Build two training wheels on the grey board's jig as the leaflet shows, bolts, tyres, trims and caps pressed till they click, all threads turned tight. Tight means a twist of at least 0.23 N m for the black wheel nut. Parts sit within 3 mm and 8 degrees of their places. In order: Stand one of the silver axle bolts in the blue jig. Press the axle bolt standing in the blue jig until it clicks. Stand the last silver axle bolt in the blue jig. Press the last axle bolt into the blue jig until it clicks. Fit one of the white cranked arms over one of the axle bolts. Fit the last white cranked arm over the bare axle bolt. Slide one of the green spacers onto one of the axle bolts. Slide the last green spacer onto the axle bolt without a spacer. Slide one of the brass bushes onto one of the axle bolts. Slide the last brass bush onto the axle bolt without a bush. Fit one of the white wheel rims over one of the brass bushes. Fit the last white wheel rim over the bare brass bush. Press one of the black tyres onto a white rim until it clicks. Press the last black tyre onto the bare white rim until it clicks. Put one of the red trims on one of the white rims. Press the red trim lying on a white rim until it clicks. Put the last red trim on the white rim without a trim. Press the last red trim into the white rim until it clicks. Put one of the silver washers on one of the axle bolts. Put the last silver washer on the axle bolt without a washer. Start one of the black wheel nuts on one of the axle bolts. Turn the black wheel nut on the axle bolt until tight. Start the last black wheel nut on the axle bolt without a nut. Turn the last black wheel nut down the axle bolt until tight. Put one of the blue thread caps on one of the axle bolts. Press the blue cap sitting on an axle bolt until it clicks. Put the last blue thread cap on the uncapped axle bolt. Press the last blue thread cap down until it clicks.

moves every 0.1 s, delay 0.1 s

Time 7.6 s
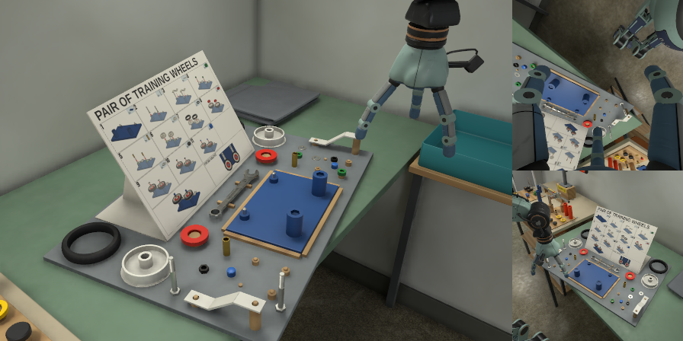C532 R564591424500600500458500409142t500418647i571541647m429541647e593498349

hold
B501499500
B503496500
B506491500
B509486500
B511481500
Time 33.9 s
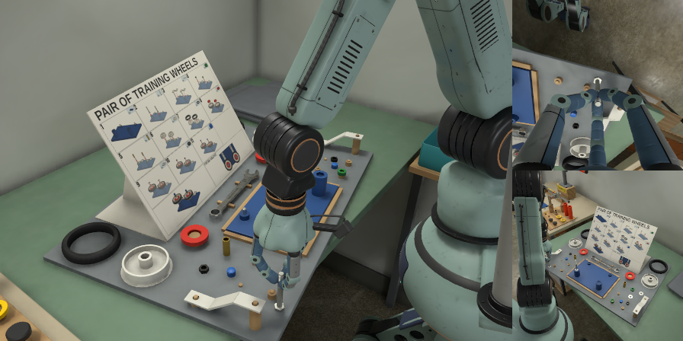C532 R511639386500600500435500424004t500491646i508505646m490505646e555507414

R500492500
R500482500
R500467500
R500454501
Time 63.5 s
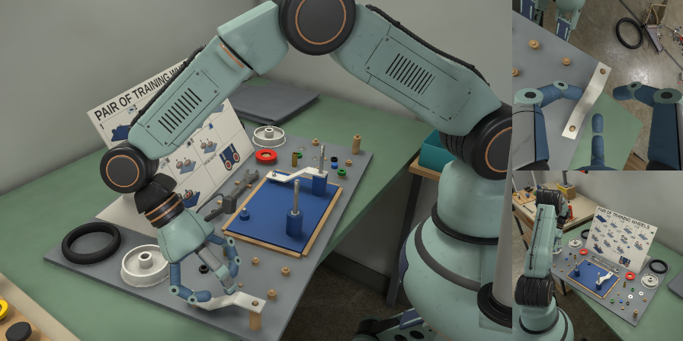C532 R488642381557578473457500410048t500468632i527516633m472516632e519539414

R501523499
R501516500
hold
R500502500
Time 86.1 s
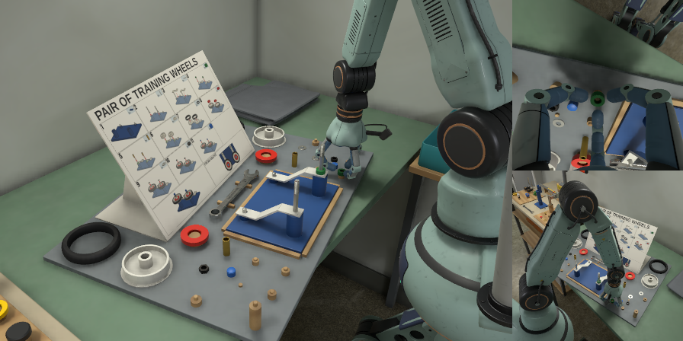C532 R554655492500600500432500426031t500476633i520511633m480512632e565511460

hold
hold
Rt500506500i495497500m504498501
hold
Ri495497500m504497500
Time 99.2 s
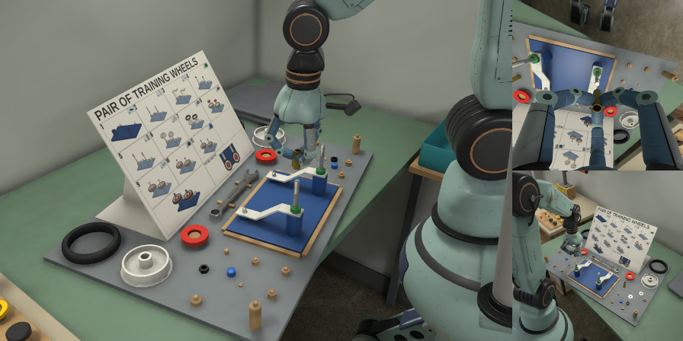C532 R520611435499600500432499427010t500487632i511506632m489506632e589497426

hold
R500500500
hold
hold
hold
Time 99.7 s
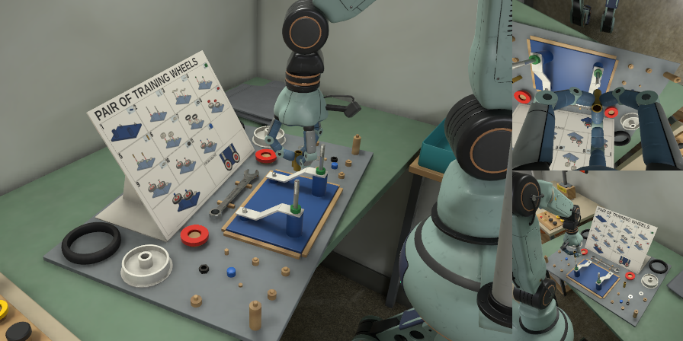C532 R520612435500600500432501427010t500487632i511506632m489506632e589497426

R500508500
R500515499500500499500
R500515499
R500513499
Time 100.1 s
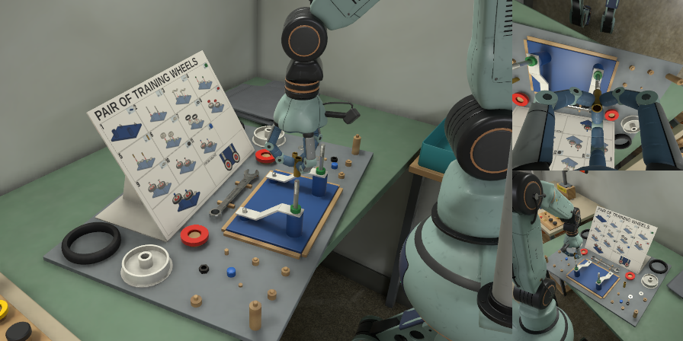C532 R520616435501600500432501427010t500487632i511506632m489506632e586497427

R501517500
R501523500
R500529500
R499531500
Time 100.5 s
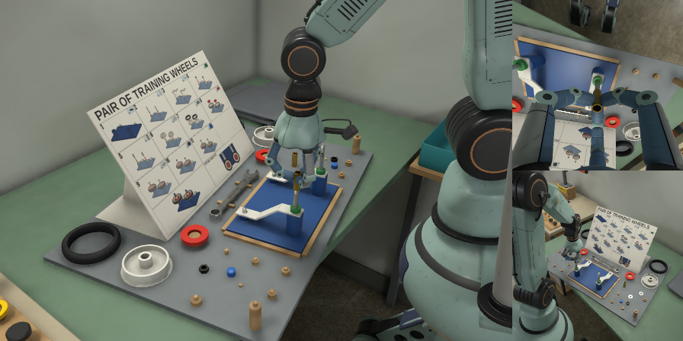C532 R520624434501600500432501426010t500487632i511506632m489506632e580499428

R500525500
R500515500t500503498i496497497m504497498
R501506500t500501499i498499499m501499499
Rt500499500i501501500m499501500
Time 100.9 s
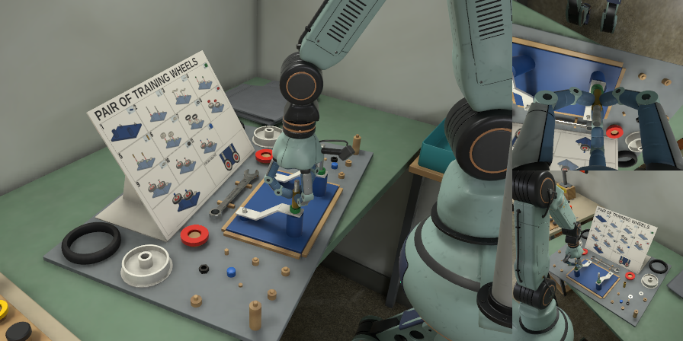C532 R520634434501600500432501426010t500487632i511506632m489506632e570501429

Rt500497500i503502500m498502500
Rt500495500i504502500m496503500
Rm497502500
Ri503502500
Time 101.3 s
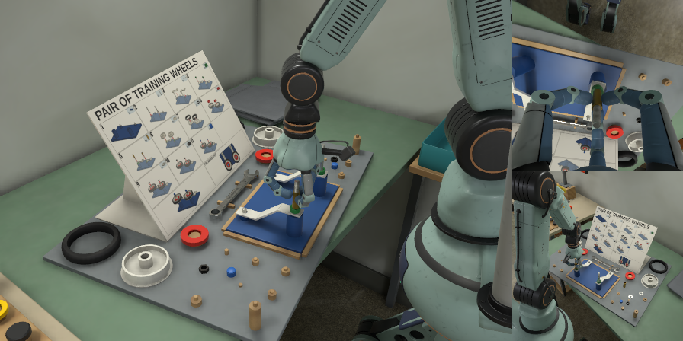C532 R520634434501600500432501426018t500482632i514508632m486508632e570501429

Rm498501500
hold
Ri501501501
hold
Rt500500501
Rm500500501
R500499500t500499501i501500500m499501501
R500493500t500499500
R499483501
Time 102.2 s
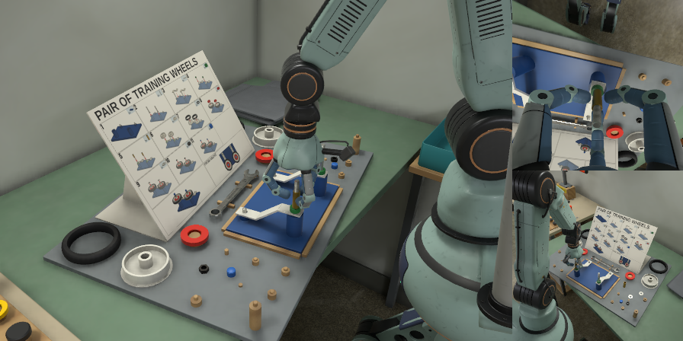C532 R520634434501600500432501426023t500481633i517510633m483510633e570501429

R499469501
R500459503
R502460512
R502468523
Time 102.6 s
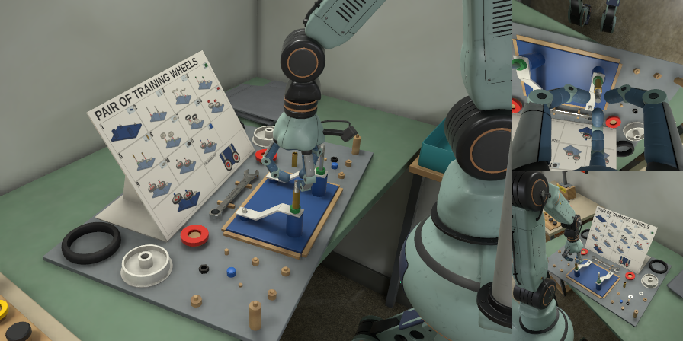C532 R520621435501600500432501427025t500480633i517510633m482510633e581498428

R503485536
R504502546
R504513551
R504517550
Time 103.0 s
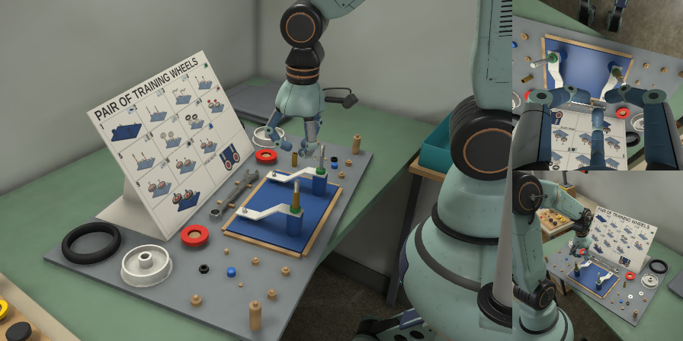C532 R521614449501600500432500427025t500480633i517510633m482510633e585498427

R504518550
R504518550501500501500
R505518550
R505518550
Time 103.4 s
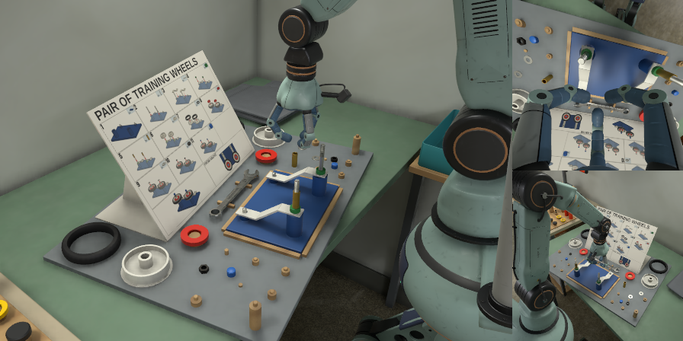C532 R523621471501600499432500427025t500480633i517510633m482510633e574500433

R504518551
R504518550
R504518547
R504517542
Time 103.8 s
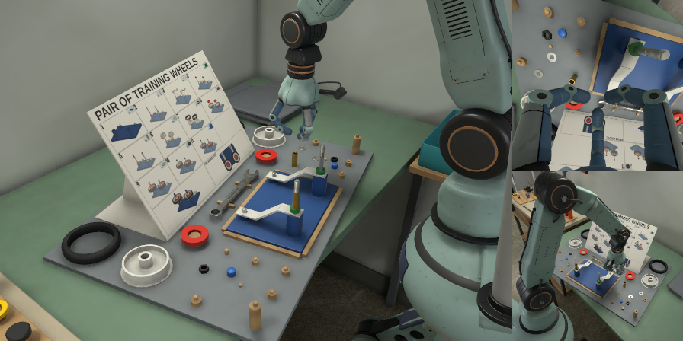C532 R524628493500600499432499426025t500480633i517510633m482510633e566506446

R503518529
R501518515
R500516505
R500513501
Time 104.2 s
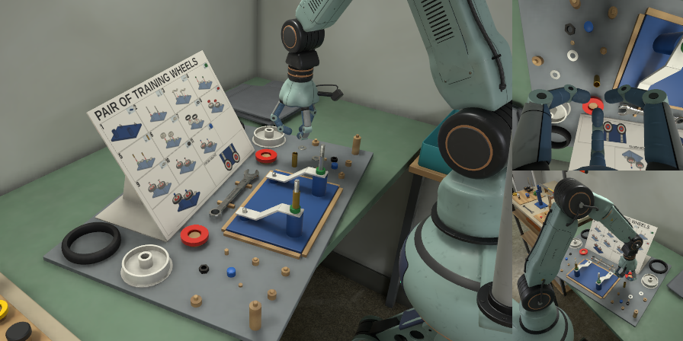C532 R525636505500600499432500426025t500480633i517510633m482510633e561511456

hold
R500502499
hold
hold
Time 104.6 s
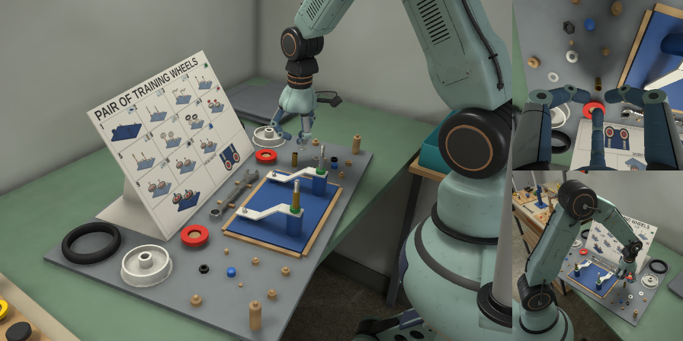C532 R525639506500600500432500426025t500480633i517510633m482510633e560513458

hold
R500506500
R500513500
R499519500
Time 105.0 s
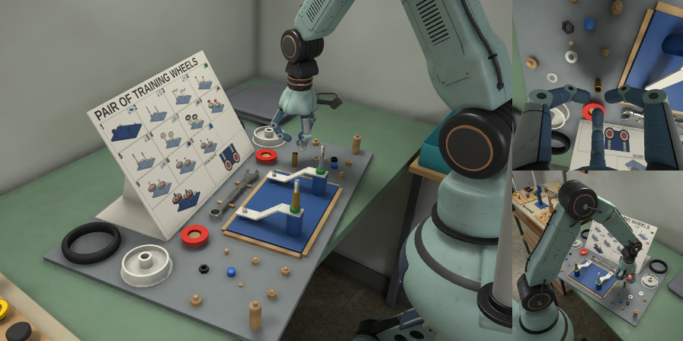C532 R525641506500600500432500427025t500480633i517510633m482510633e559513458

R498522500
R499520500
R500516500
R500513499
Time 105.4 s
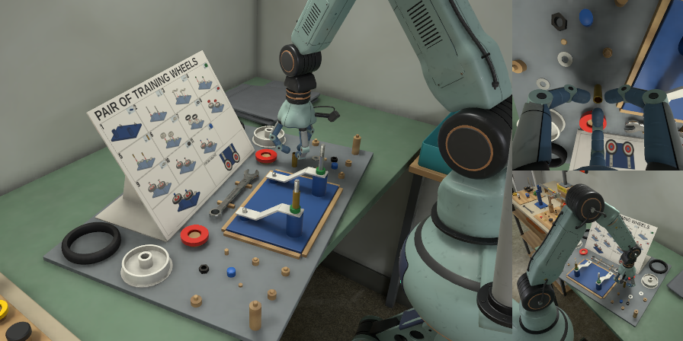C532 R525650506500600500432500427025t500480633i517510633m482510633e556517463

R500510500
R500506500
hold
hold
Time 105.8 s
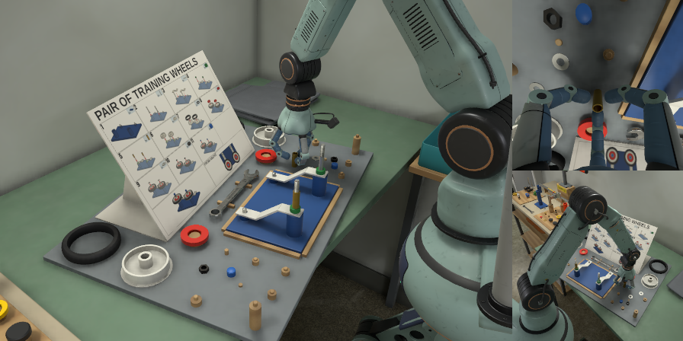C532 R525653506500600500432500426025t500480633i517510633m482510633e554520465

Rt500505500i495498500m505497500
hold
Rt500505500i495497500
Rt500504500i495497500m505497500
Rt500504500i495497500m505497500
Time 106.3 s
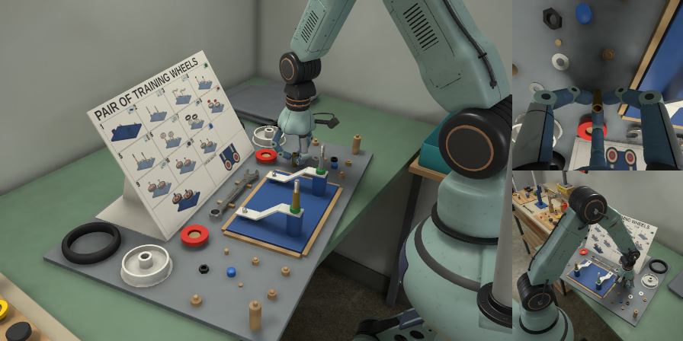C532 R525653506500600500432500427015t500485633i513508633m487508633e554520465

Rt500500499i499499499m501499499
Rt500501498i497498497m503498497
Rt500504497i494497495m506497495
Rt500505496i493496494m507496494
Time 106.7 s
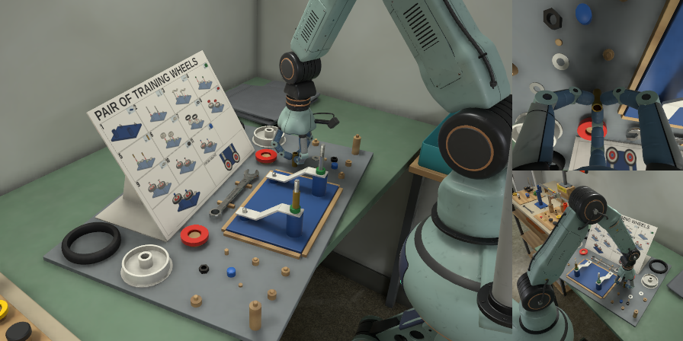C532 R525653506500600500432500426012t500486633i511506633m488506633e554520465

Rt500505497i493496495
Rm507497496
Rm506497496
hold
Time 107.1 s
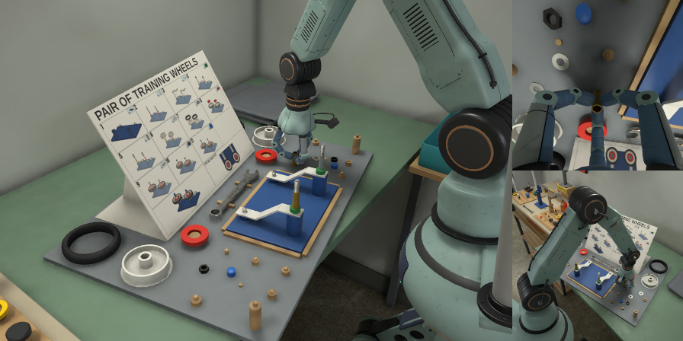C532 R525653506500600500432500426010t500487632i510506632m489506632e554520465

R500499500
R500494500
R500488500
R500481498
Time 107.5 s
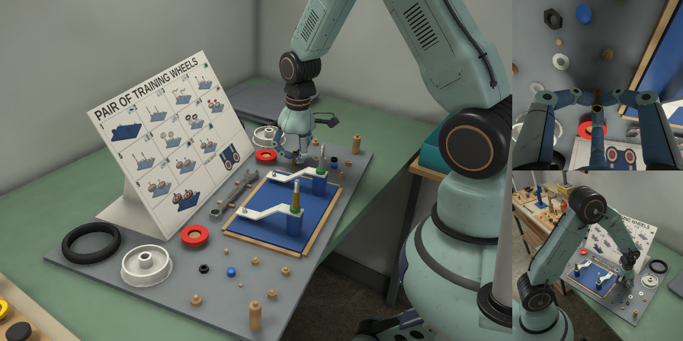C532 R525652506500600500432500426010t500487632i510506632m489506632e554519464

R502476495
R505472485
R508470475
R510467469
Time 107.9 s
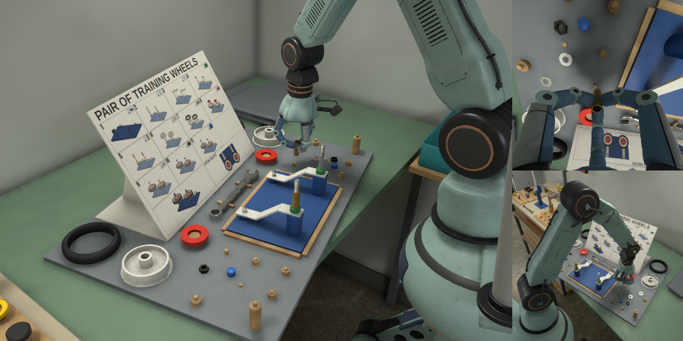C532 R526642503500600500432500426010t500487632i510506632m489506632e559513458

R511466467
R511465467
R511465466
R511465466
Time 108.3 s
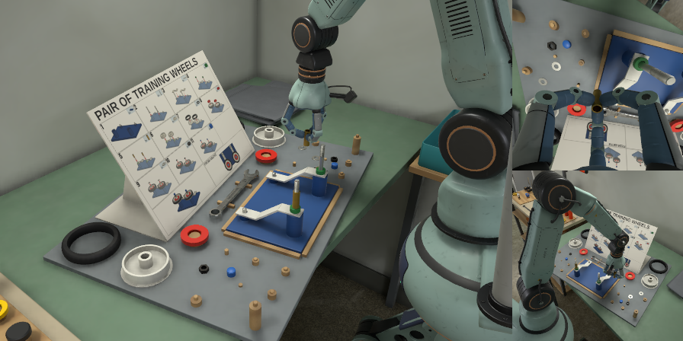C532 R531628489500600501432500427010t500487632i510506632m489506632e570503442

R510466467
R509471472
R507478478
R504491486
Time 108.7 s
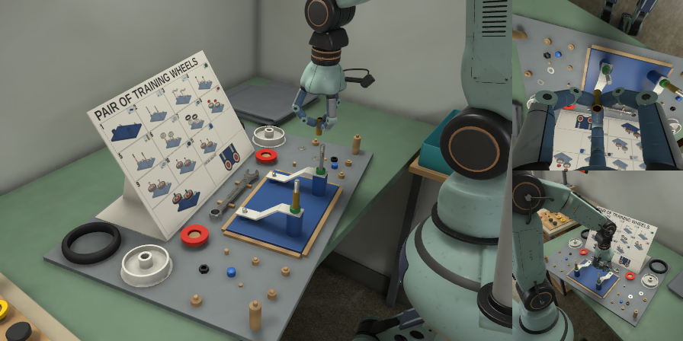C532 R535613475500600501432501427010t500487632i510506632m489506632e584498426

R502502493499500500500
R500504498
hold
hold
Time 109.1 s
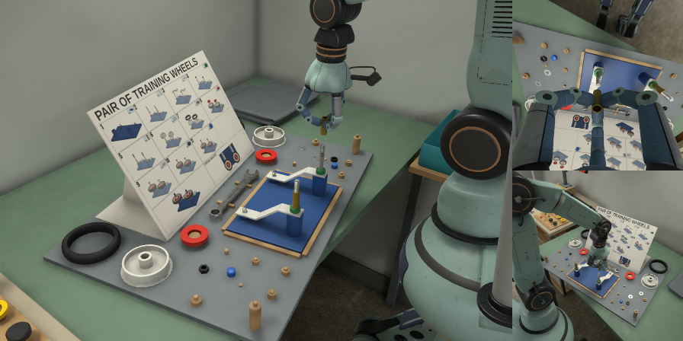C532 R537612471500600500432500427010t500487632i510506632m489506632e587497423

hold
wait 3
R501508499
R501515499
R500516499501500499500
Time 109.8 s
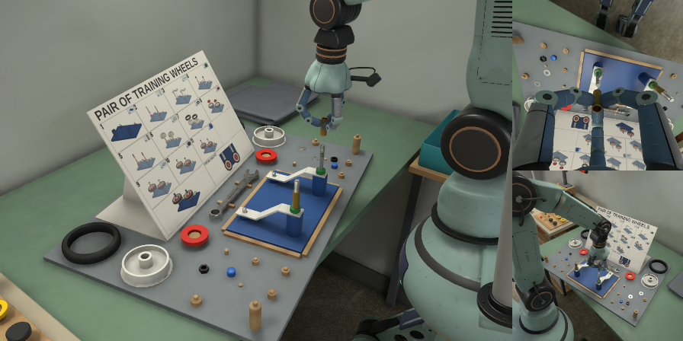C532 R537613471500600500432500427010t500487632i510506632m489506632e587497424

R500514499
R500517499
R501522500
R500529501
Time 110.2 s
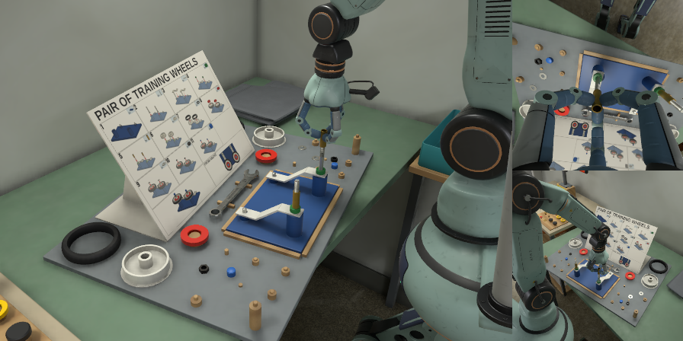C532 R537620470501600501432501427010t500487632i510506632m489506632e583498427

R500532500
R500525500
R500515500t500503498i496497497m504497497
R500506500t500501499i498499499m502499499
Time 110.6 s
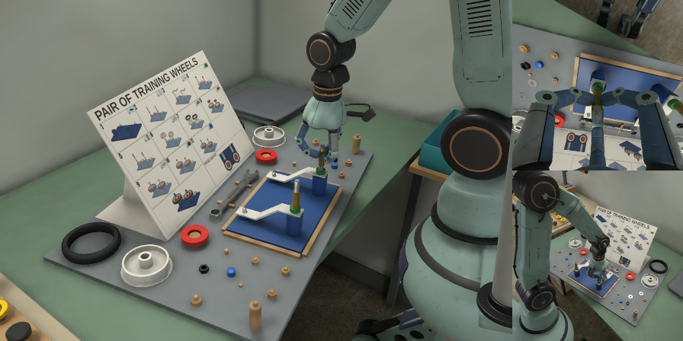C532 R537632471501600501432501426010t500487632i510506632m489506632e575500435

Rt500499500i501501500m499501500
R500500500t500497500i503502500m497502500
Rt500495500i504502500m496503500
Rm497502500
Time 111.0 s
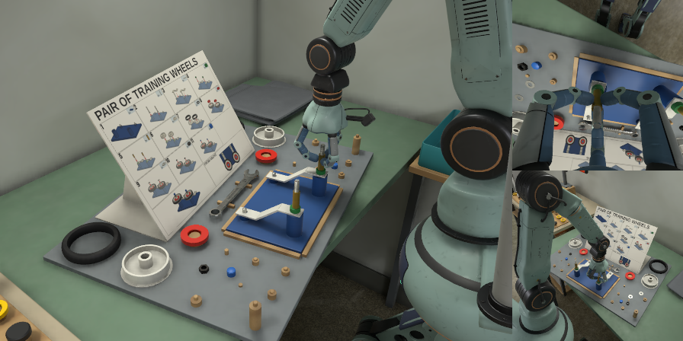C532 R537634471501600501432501426013t500485632i512507632m487507632e574501436

Rt500498500i503502500m497502500
hold
hold
Rt500499501i501501501
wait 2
Rt500498502i503501502m498501503
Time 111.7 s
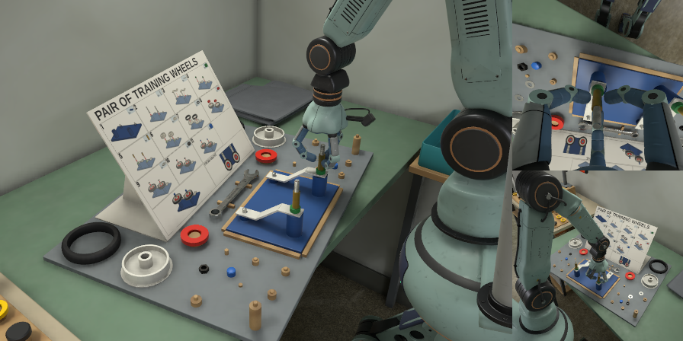C532 R537634471501600501432501427023t500480633i516510633m483510632e574501436

Rt500485511i514508511m486508512
Rt500467515i533519516m467519516
Rt500453512i546527511m454527511
Rt500455503i540523502m460523502
Rt500470498
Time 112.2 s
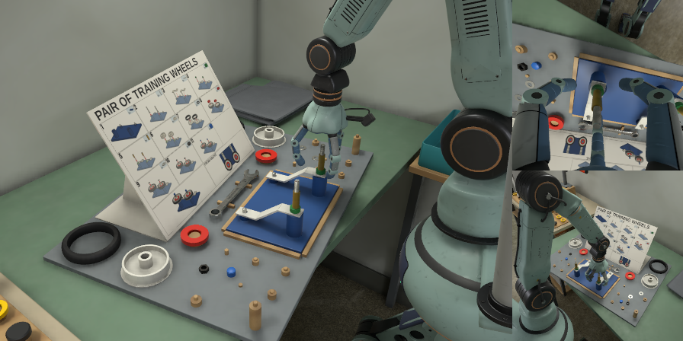C532 R537634471501600501432501427091t500448649i547527649m453527649e574501436

hold
hold
hold
R500492500
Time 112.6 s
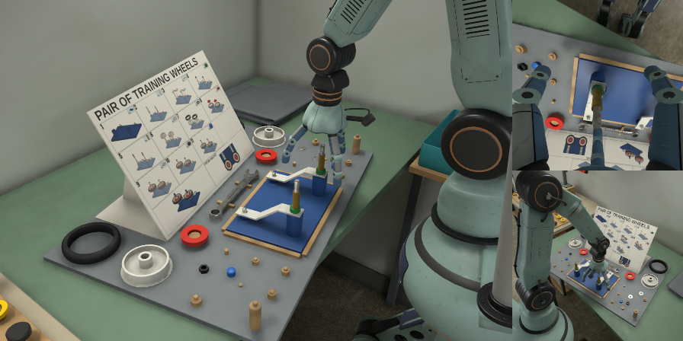C532 R537634471501600501432501427142t500418647i570540646m430541647e574501436

R500481500
R500466501
R499455504500499500500t500506500i494497500m506497500
R494458515500498500500t500512500i489494500m511494500
